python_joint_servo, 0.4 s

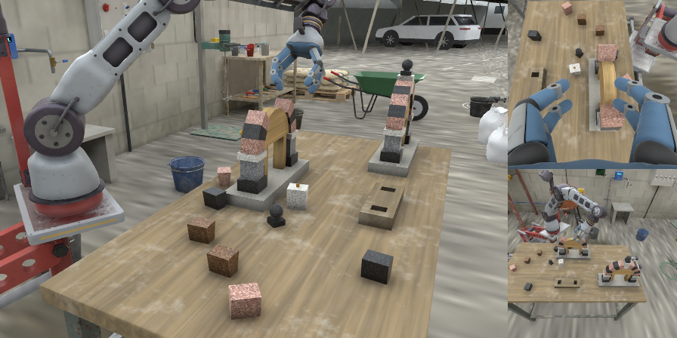R joints 14 40 59 -25 109 -136, 831 -232 270, -53 -28 -80, -49 87 2, 65, tips 18 -41 146, 18 41 146, -18 41 146, -18 -41 146. Torso joints 346. Base. Camera 174 -1028 423, 52 78 -35, 83 -56 0
arm.servo_j([0.240, 0.694, 1.022, -0.437, 1.901, -2.377])
arm.gripper.move(0.065)
arm.move_thumb(0.018, -0.041, 0.146)
arm.move_index(0.018, 0.041, 0.146)
arm.move_middle(-0.018, 0.041, 0.146)
arm.move_ring(-0.018, -0.041, 0.146)
torso.move(0.346)
base.move(0.000, 0.000, 0.000)

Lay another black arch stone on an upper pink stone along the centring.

arm.servo_j([0.423, 0.698, 1.011, -0.503, 1.827, -2.528])
arm.gripper.move(0.066)
arm.move_thumb(0.018, -0.041, 0.147)
arm.move_index(0.018, 0.040, 0.146)
arm.move_ring(-0.018, -0.042, 0.146)
